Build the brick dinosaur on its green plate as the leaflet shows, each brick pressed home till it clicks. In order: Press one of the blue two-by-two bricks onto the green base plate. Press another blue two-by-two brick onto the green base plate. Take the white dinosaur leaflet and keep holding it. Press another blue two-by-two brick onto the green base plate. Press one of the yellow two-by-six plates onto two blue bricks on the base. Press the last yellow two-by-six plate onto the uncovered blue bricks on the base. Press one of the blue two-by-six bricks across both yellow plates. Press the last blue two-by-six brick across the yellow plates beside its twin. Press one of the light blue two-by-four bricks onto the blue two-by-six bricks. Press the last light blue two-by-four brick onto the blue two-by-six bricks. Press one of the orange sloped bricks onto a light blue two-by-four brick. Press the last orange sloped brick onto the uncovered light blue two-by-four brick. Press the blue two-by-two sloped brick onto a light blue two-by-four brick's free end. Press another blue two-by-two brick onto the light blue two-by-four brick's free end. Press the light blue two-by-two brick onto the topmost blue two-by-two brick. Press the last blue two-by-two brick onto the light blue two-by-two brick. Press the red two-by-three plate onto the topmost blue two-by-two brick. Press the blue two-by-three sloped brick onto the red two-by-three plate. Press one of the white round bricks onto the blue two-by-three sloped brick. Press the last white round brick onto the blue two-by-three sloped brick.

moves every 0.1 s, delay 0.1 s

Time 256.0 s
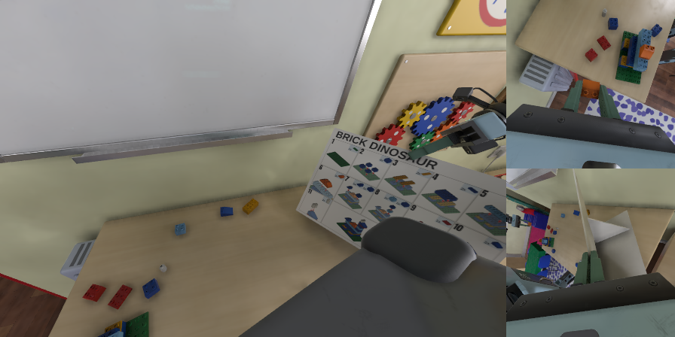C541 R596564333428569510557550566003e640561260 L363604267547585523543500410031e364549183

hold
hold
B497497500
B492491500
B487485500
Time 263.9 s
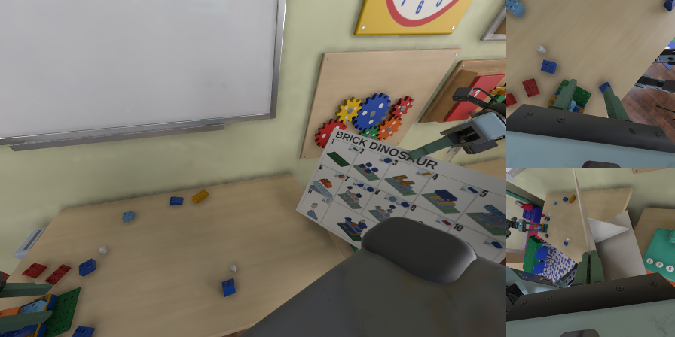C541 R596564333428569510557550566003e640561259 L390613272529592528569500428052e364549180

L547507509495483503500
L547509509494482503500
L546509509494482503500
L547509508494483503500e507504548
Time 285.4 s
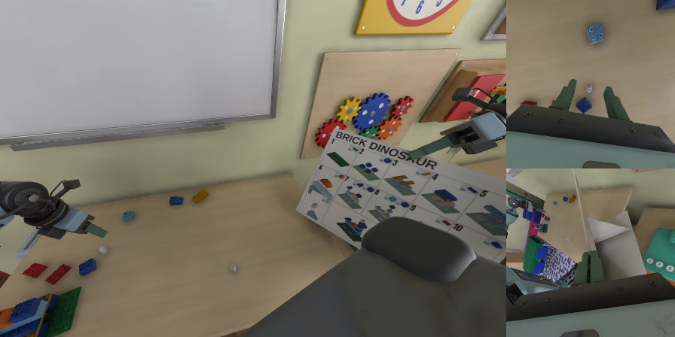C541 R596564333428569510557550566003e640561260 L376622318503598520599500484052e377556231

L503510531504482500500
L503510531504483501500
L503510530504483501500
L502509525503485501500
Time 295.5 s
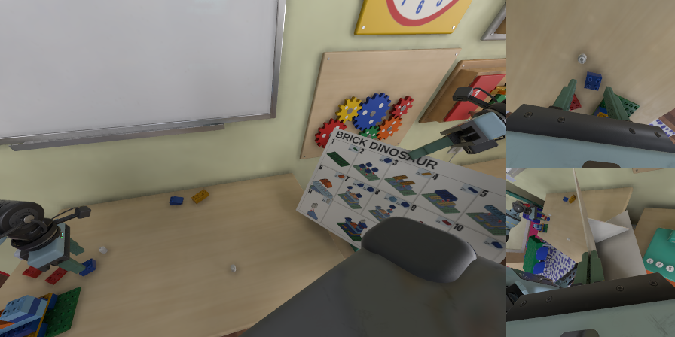C541 R596564333428569510557550566003e640561260 L372629298500600500563500423052e373558223

L500510497
L500520494500499500500
L500521495
L500515499
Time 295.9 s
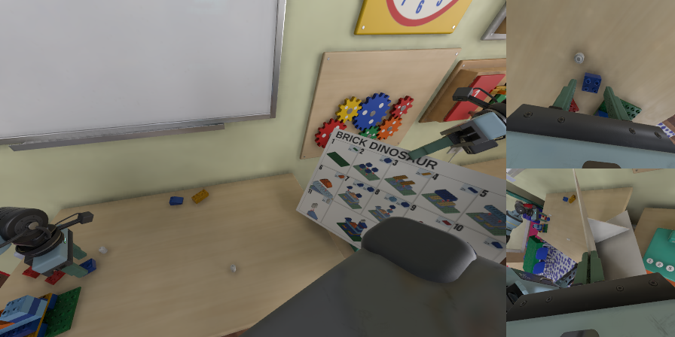C541 R596564333428569510557550566003e640561260 L372635297500600500564500423052e373560223

L501509500
L500503500
hold
L499500500500500500460
L500500500500500500460
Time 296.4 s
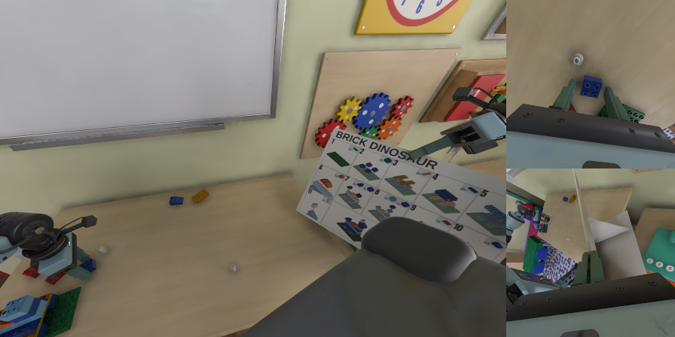C541 R596564333428569510556550566003e640561260 L372638297500600500564500423052e373562223

L500500500500500500460
L500500500500500500467
hold
hold
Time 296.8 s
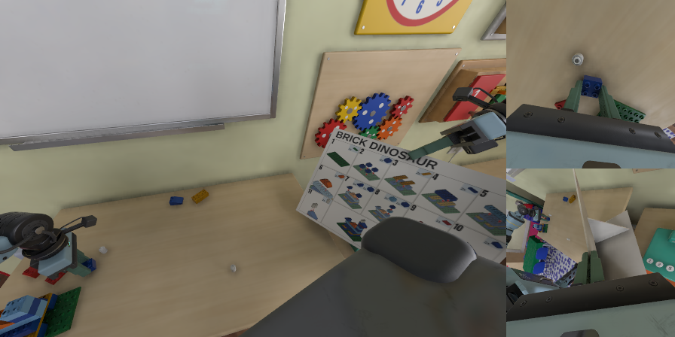C541 R596564333428569510557550566003e640561260 L372638297500600500564500423031e373562223

L500490500
L500479499
L499466494500502500500
L499459488500504500500
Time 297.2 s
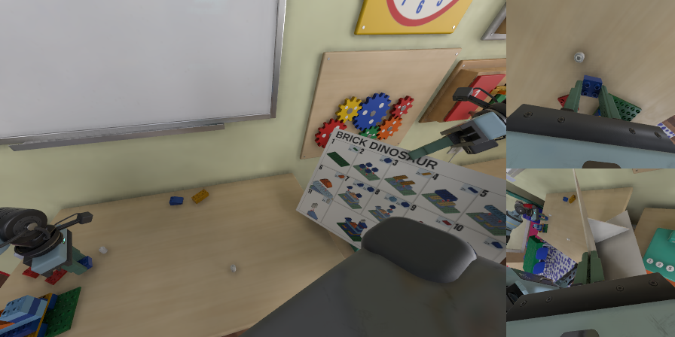C541 R596564333428569510557550566003e640561260 L372632296500600500564500423031e373560222

L498455481500505500500e489476479
L497458475499506500500
L497462470500508500500
L497468466500509499500
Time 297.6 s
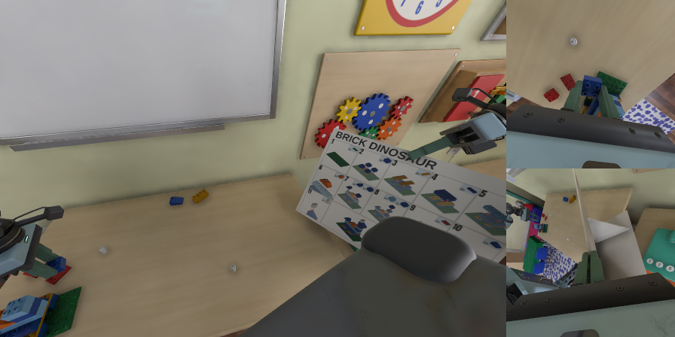C541 R596564333428569510556550566003e640562260 L371614288500600500557501418031e368551213

L496479463499510499500
L496492464499510500500
L497500472500507500500
L498504481500505500500
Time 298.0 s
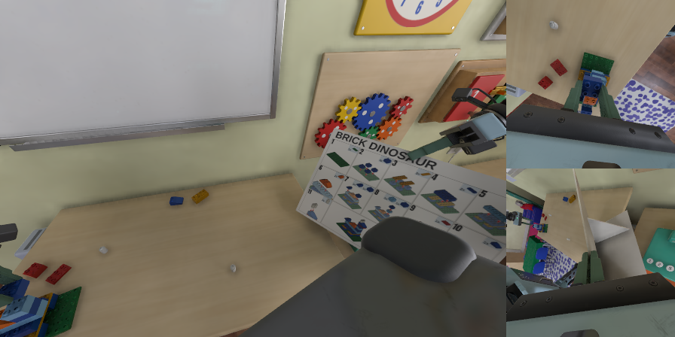C541 R596564333428569510556550566003e640562260 L370606273500600500545500411031e364547198

L499504491
hold
hold
hold
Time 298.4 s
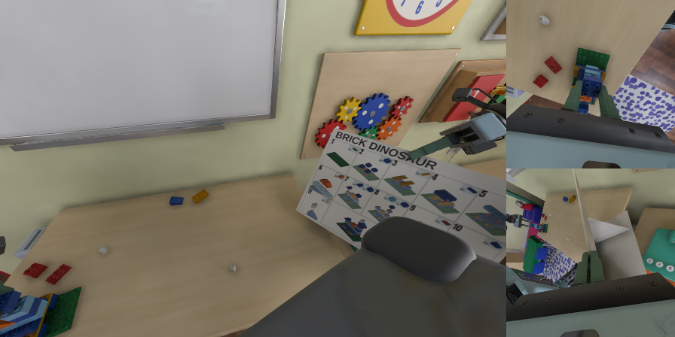C541 R596564333428569510557550566003e640562260 L369608269500600500542500409031e364548193

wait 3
L501503500
L501505500
L501505499499500500500
L500504500
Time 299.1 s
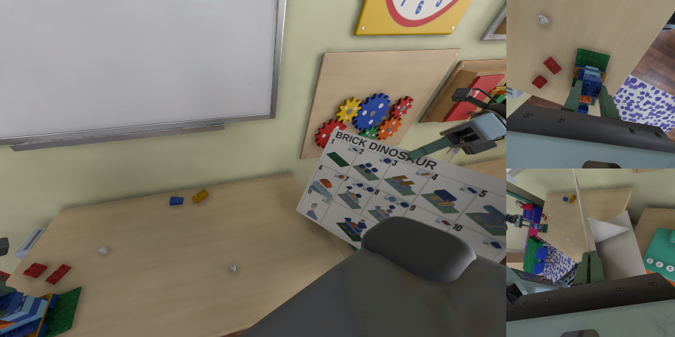C541 R596564333428569510556550566003e640562260 L370609269500600500542500409031e364548193

L500504500
L500504500
L500503500
L500502500
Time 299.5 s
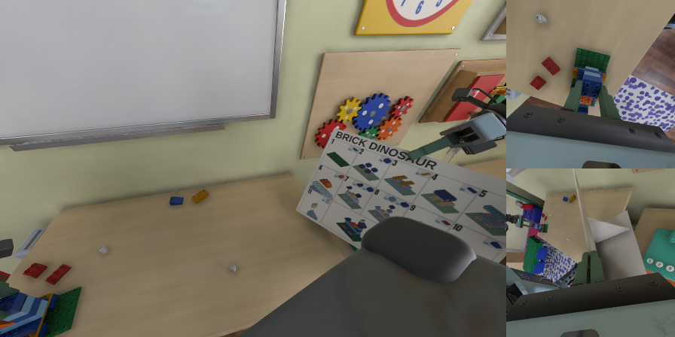C541 R596564333428569510556550566003e640562260 L370610269500600499542499409031e364549193

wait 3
L500506500
L500510500
L500511500
L500511499
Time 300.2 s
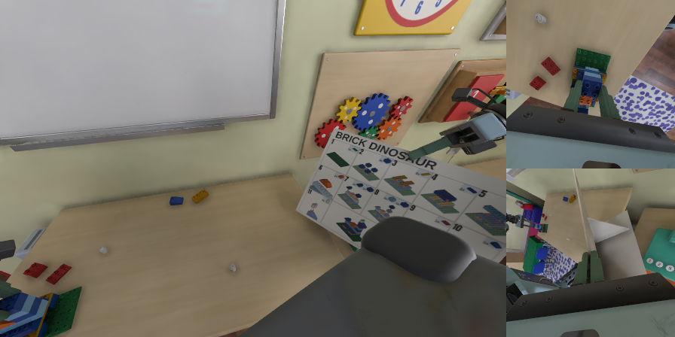C541 R596564333428569510556550566003e639562260 L370611269500600499542500409031e364549194

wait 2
L500506500
L500501500
hold
L500500500
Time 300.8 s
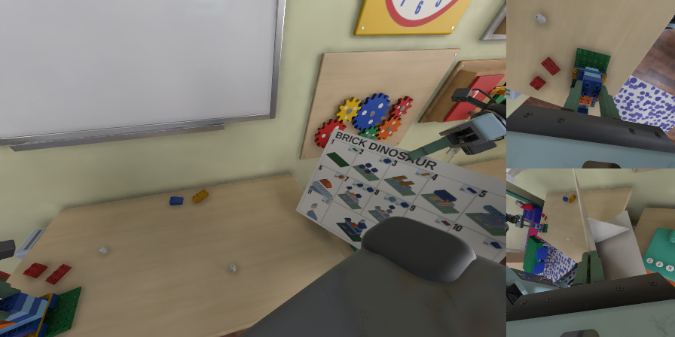C541 R596564333428569510557550566003e640562260 L370611269500600499542499409031e364549193

hold
hold
L500500500500500500513
hold
hold
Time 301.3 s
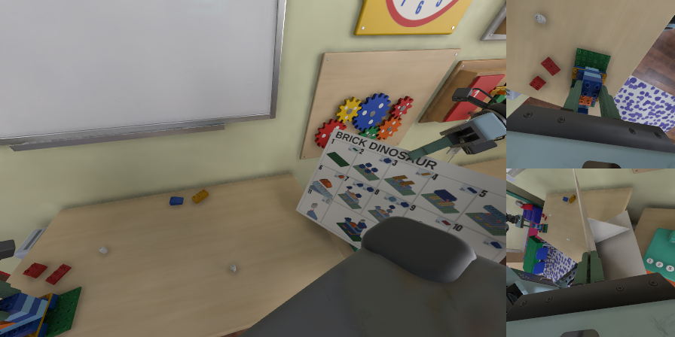C541 R596564333428569510556550566003e640562260 L370611269500600499542499409039e364549193

hold
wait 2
L499490501500499500500
L497481503500496500500
L494481508500492500500
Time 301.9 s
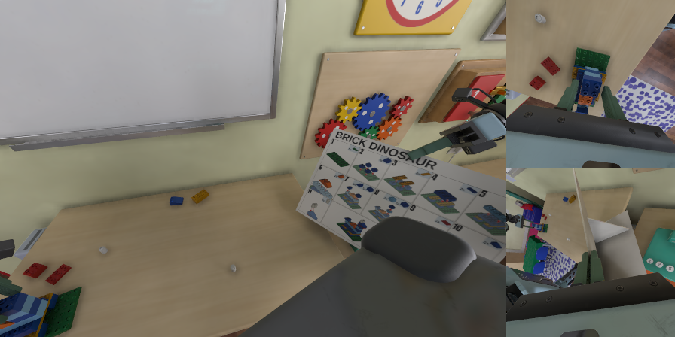C541 R596564333428569510557550566003e640562260 L370610269500600499543499410044e364549193

L491487512500487500508e501493512
L487493515500484500500e501494514
L485498517500482500500
L486505517500481500500
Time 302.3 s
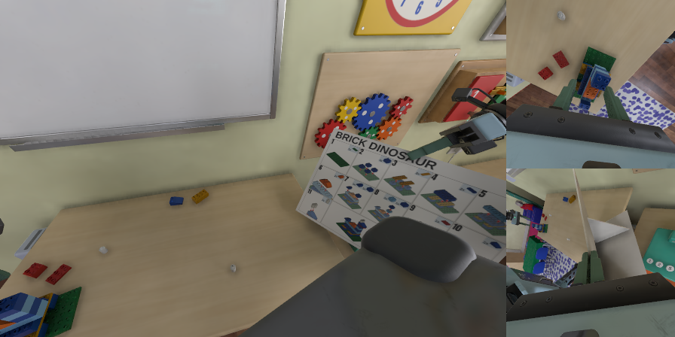C541 R596564333428569510557550566003e640561260 L366603274500600499558500418052e364546198

L486508518501481500500
L486517517500481500500
L486523517500481501500
L486533517500481501500
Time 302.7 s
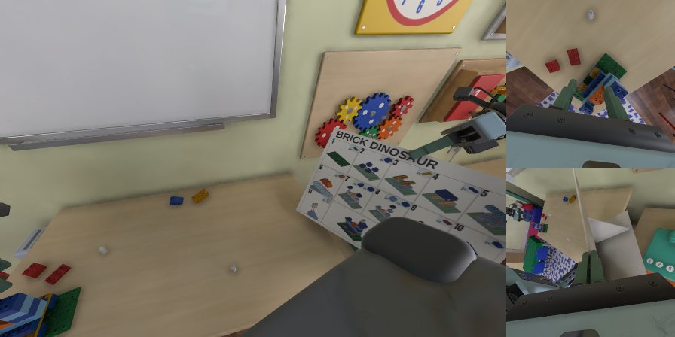C541 R596564333428569510557550566003e640561260 L360606281501600500578499438052e366547205

L486539517501482500500
L488540514500484500500
L491535511500487501500
L494524508501491501500
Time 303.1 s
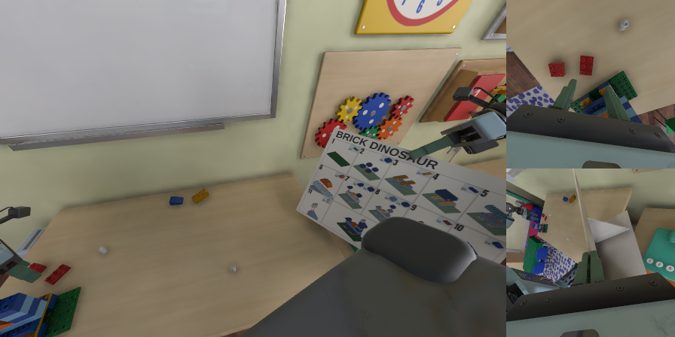C541 R596564333428569510557550566003e640561260 L354622288501600499592499461052e369554214

L496514505501495500500
L498506502
hold
hold
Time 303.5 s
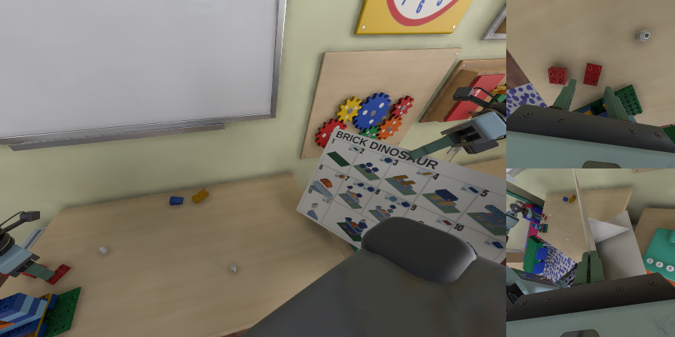C541 R596564333428569510557550566003e640561260 L352629291501600500595499470052e371558218

hold
hold
L500507500500499500500
L501515501
L501520501500499500500
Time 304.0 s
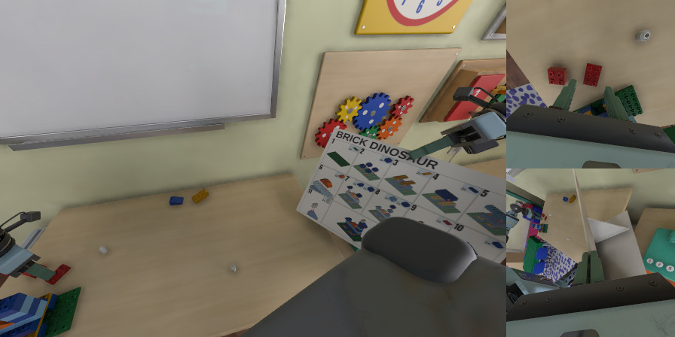C541 R596564333428569510556550566003e640561260 L352630291500600500595500470052e371558218

L500518500
L500514499
L500510500
hold
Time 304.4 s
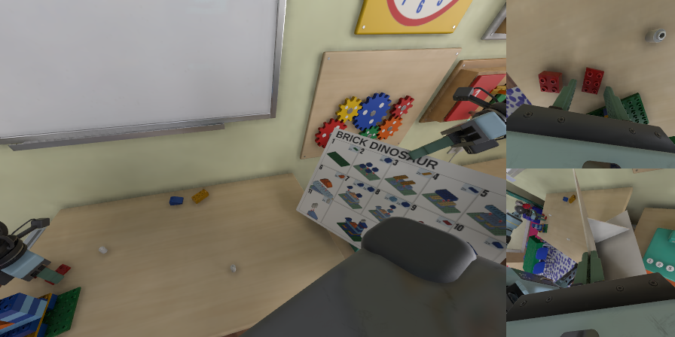C541 R596564333428569510557550566003e640561260 L352638291500600500596500471052e372562220

L500502500
hold
L500500500500500500460
L500500500500500500460
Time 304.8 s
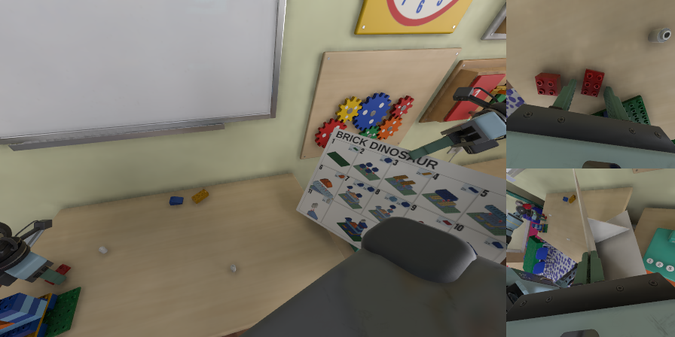C541 R596564333428569510557550566003e640561260 L353639291500600500596500471052e372563220

L500500500500500500460
L500500500500500500465
hold
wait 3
L504488503500502500500
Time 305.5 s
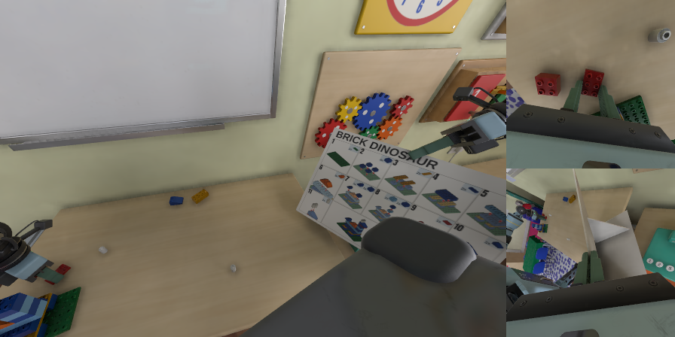C541 R596564333428569510557550566003e640561260 L353639291500600500596500471031e372563220

L509477506500506500500
L518468512500511500500e499482504
L525466515500515500500
L526463512500517500500
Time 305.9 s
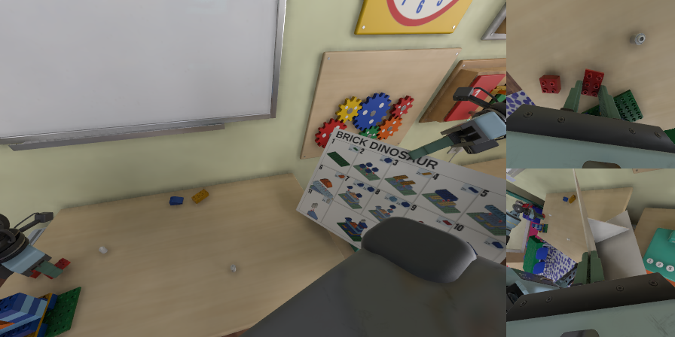C541 R596564333428569510556550566003e640561260 L357631294500600500593500463031e372558220

L523465504499518500500
L516468496500516500500
L510473489500513499500
L505480487500510499500
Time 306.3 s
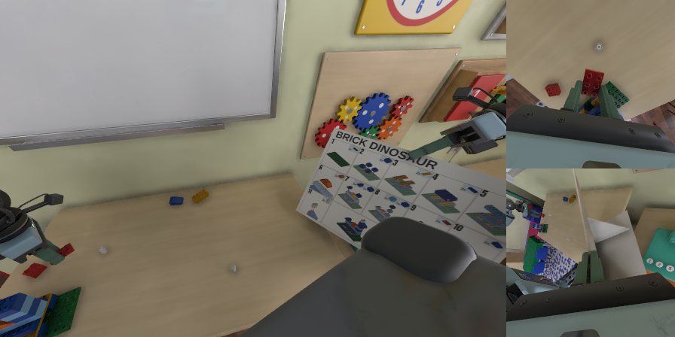C541 R596564333428569510556550566003e640561260 L366616296499600500580501441031e371551220

L503486487500508500500
L502486483500508500500
L502483477499511500500
L503483471500514500500
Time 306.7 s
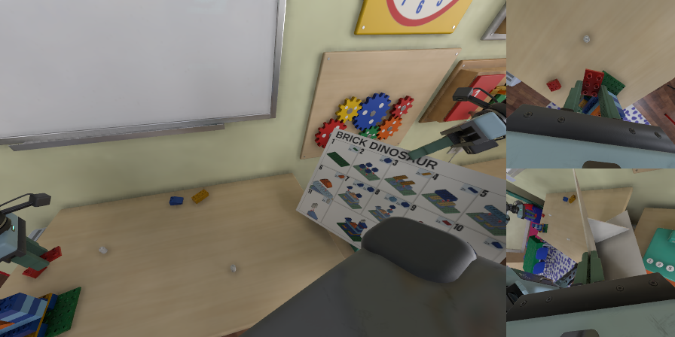C541 R596564333428569510557550566003e640561260 L368609291500600500572500431031e368548213

L504486466500517500500
L503493466500517499500
L503499470499515499500
L503503477499511500500
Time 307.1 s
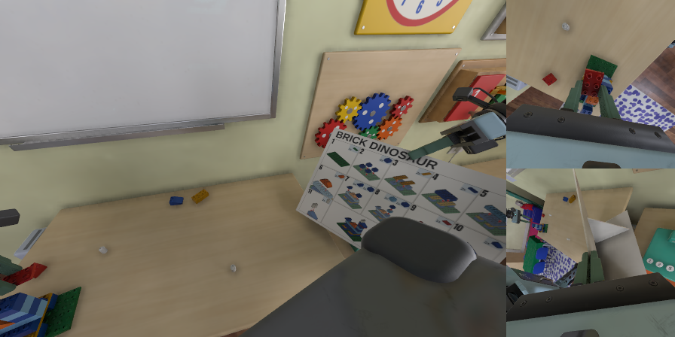C541 R596564333428569510556550566003e640561260 L370603277500600501553501415031e365546200

L502505485500507500500
L501504492
hold
L500500500499500500500
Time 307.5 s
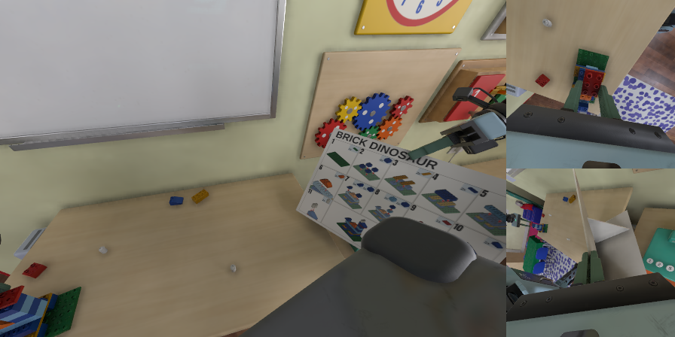C541 R596564333428569510557550566003e640561260 L371604269500600500543500410031e364547193

hold
L499500500500500500500
L499500500
hold
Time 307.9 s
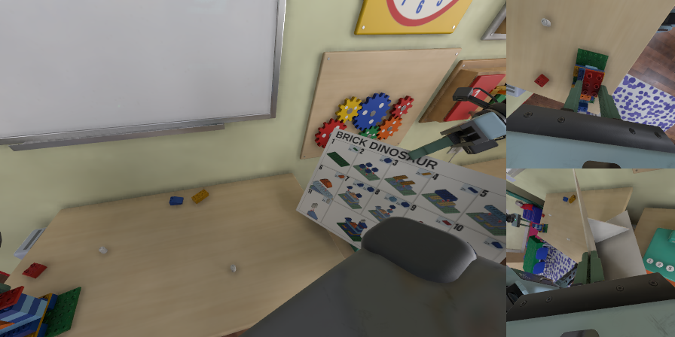C541 R596564333428569510557550566003e640561260 L370604269500600500542500409031e364547193

hold
L500503500
L499505500500501500500
L499505500
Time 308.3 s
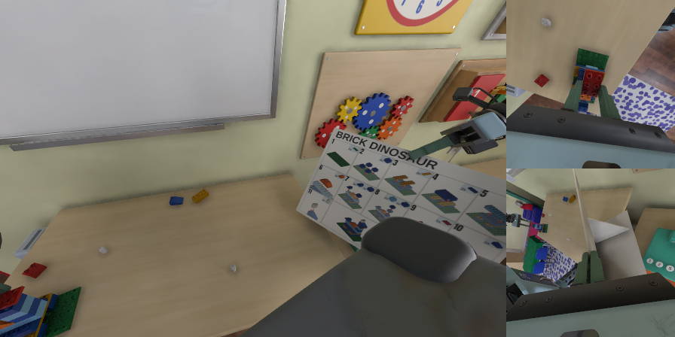C541 R596564333428569510557550566003e640561260 L370605269500600500542500409031e364547193

L500504500e500497500
L500504500
L500503500
L500503500
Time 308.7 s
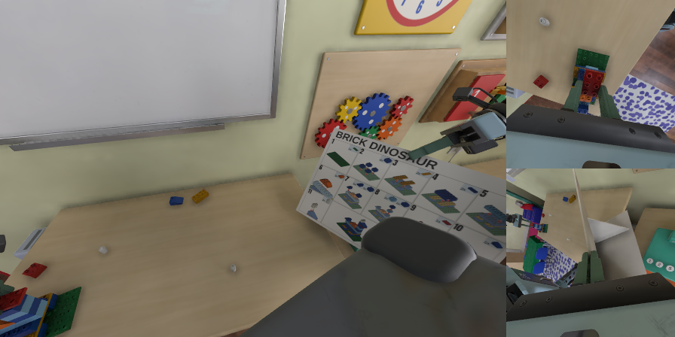C541 R596564333428569510556550566003e640561260 L370607269500600500542500409031e364547193

hold
L500504500
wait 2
L500501500
L500499500
L500498500499500499500
L500498499499499499500
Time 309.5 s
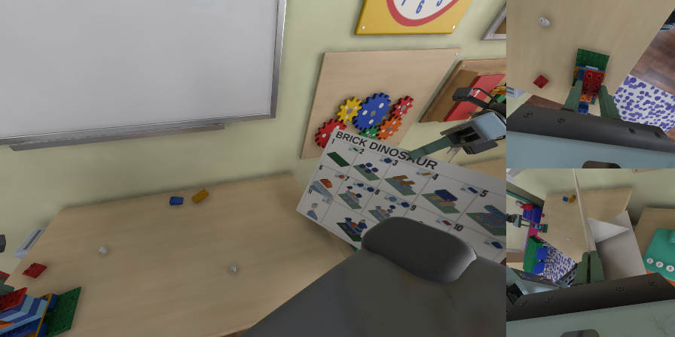C541 R596564333428569510557550566003e640561260 L370606269500600500542500409031e364547193

hold
L500501500
L500503500
L500504500
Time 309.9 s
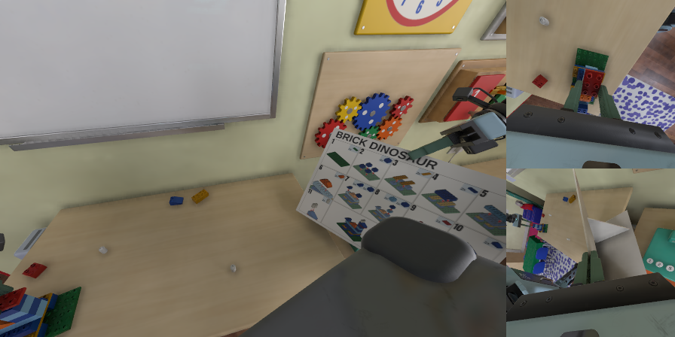C541 R596564333428569510557550566003e640561260 L370606269501600499543499410031e364547193

hold
L500503500
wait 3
L500501500
L500499500
L501498500
hold
L501500499500501501500
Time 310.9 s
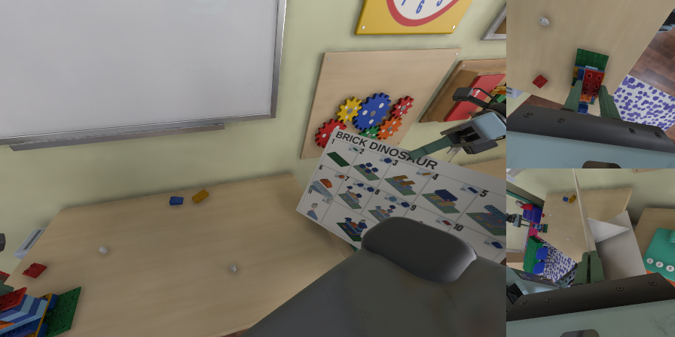C541 R596564333428569510557550566003e640561260 L370606269501600499543499410031e364547193

hold
L499502500
L499503500
L500504500
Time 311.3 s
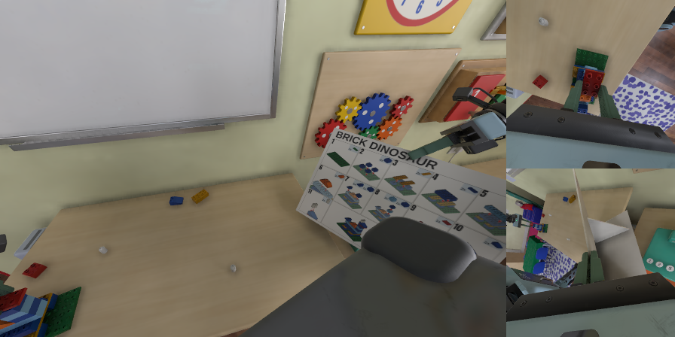C541 R596564333428569510556550566003e640561260 L370606269500600499542499409031e364547193

hold
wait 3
L500506500
L500510499
L500512499
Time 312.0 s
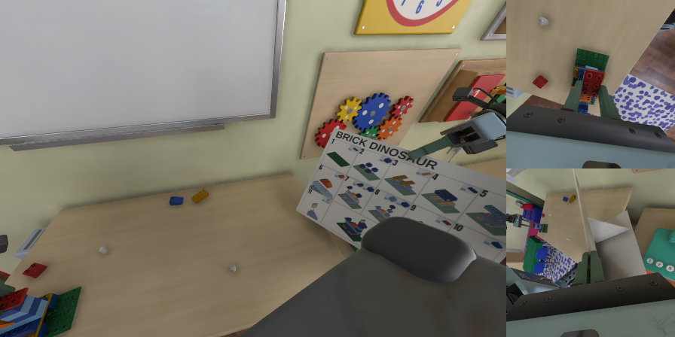C541 R596564333428569510556550566003e640561260 L370607269500600499542499409031e364547194

L500511499
L500512499499500499500
L500511499
L500506499
L500502499
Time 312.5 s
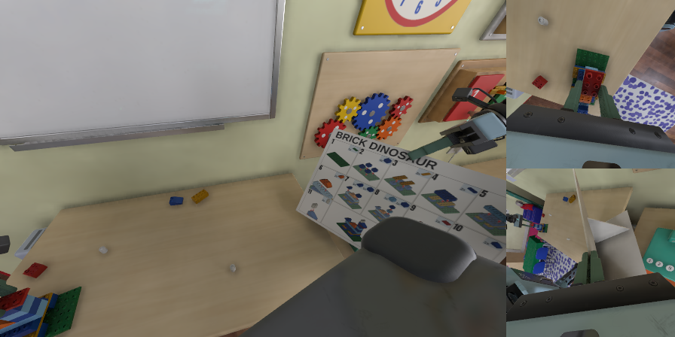C541 R596564333428569510556550566003e639562260 L370608270500600499542499409031e364547194

L500501499
hold
hold
L500501499500500500513
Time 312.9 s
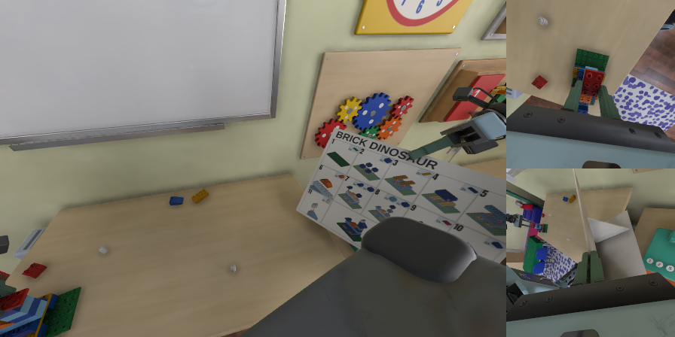C541 R596564333428569510557550566003e640561260 L370608269500600499542499409031e364547193

hold
hold
hold
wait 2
L501491503499502500500
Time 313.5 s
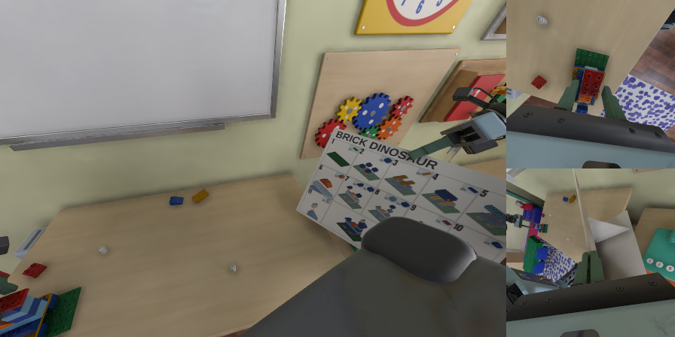C541 R596564333428569510556550566003e640561260 L370608269500600499542499409044e364547193

L502483505499505501500
L503483510500509502500
L504489514500513502515
L504494518499516503500
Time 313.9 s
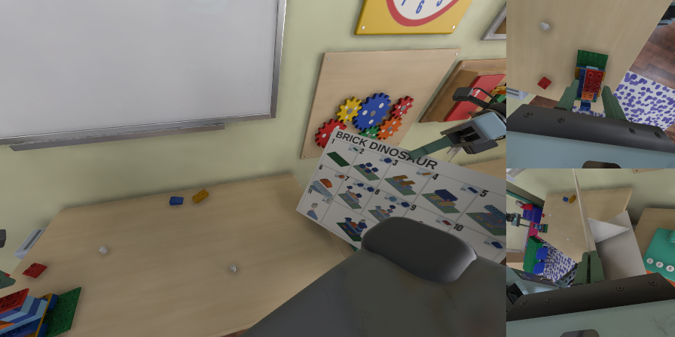C541 R596564333428569510556550566003e640561260 L371603271499600498535499406044e364546196

L504498519499517503500
L505500519500518503500
L505501518500518503500e504496519
L505503519500518503500
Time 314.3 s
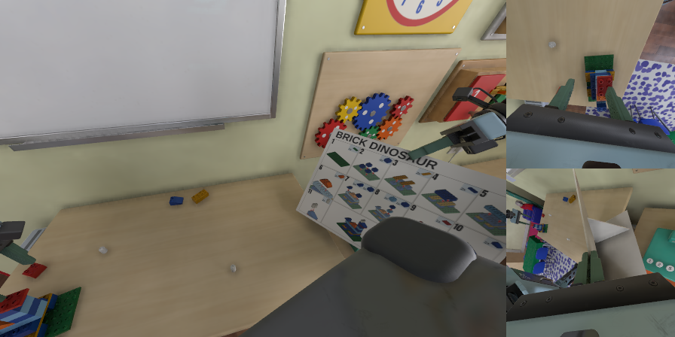C541 R596564333428569510557550566003e640561260 L373601279494600498511499401059e366545204

L505503520501517503500
L505506519501517503500
L505507519501518504500
L505508519501518504500
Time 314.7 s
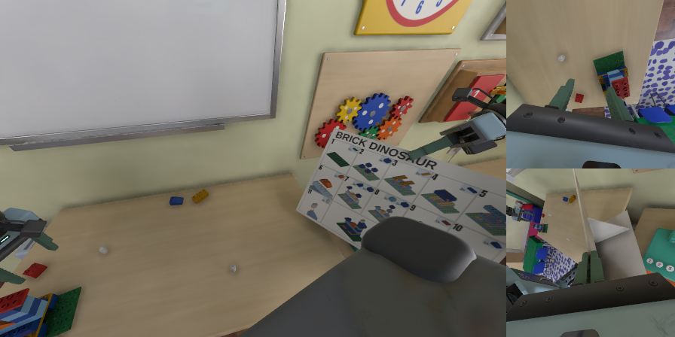C541 R596564333428569510557550566003e640561260 L375603288489599501484499401059e367545212

L506509519502518503500
L506511520502518502500
L505512520502517503500
L506512520502517503500
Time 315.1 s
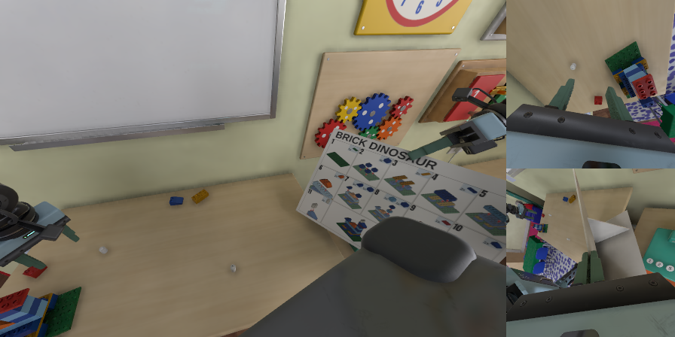C541 R596564333428569510557550566003e640561260 L378607296485599506458499409059e370547218

L506513520502518503500
L506514519502518502500
L506515519503518502500
L506515520503518502500
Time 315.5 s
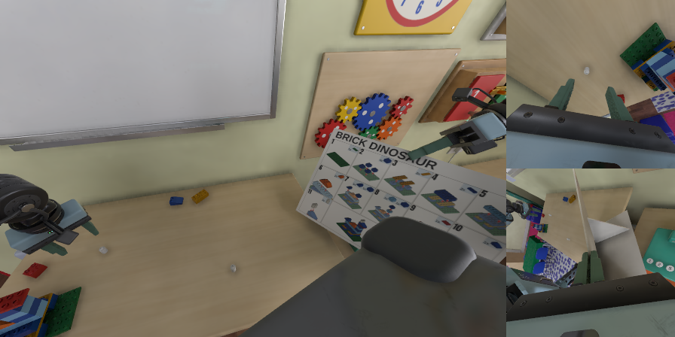C541 R596564333428569510557550566003e640561260 L380612305484598513436499423059e372549223

L506515520503517502500
L506514520503517502500
L506515519503517502500
L506512517503515501500
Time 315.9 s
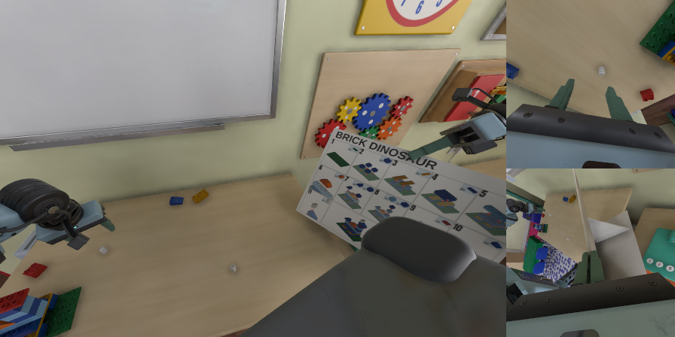C541 R596564333428569510557550566003e640561260 L383619313485597521418500443059e375553228

L505510513503512501500
L503506508502507501500
L502503505501504500500
L500501502
